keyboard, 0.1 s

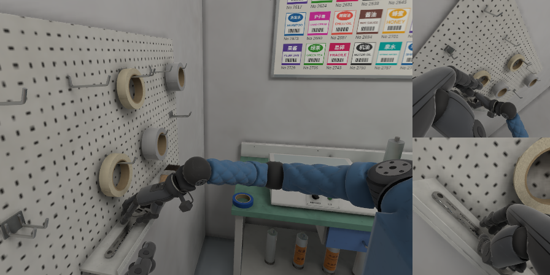R -173 442 546, -23 97 10, -97 -24 9, 25, tips 23 65 110, 29 106 123, 6 106 125, -12 33 68. L -16 220 181, 39 13 91, 92 3 -40, 96, tips 17 13 122, 29 -106 124, 6 -107 125, -18 -107 121. Camera 762, 0 33 94, 100 1 0

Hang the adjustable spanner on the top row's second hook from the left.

R> a1 f2 k1 l1 x1
